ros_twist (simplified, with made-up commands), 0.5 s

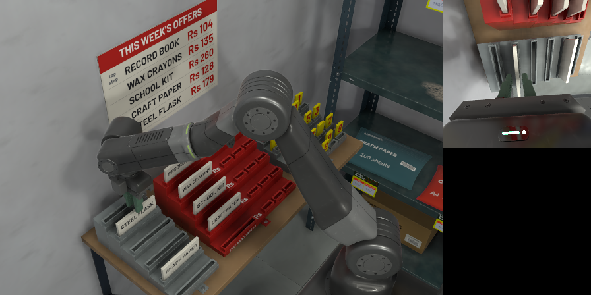R 596 225 155, 0 0 -100, -100 1 0, 22. Base. Camera -133 760 1129, 48 -58 -67, -77 -64 0

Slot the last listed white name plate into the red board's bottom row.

twist: {linear: {x: -0.001, y: -0.002, z: -0.032}, angular: {x: 0.01, y: -0.01, z: 0.00}}
gripper: {position: 0.022}
cmd_vel: {linear: {x: 0.000, y: 0.000}, angular: {z: 0.000}}
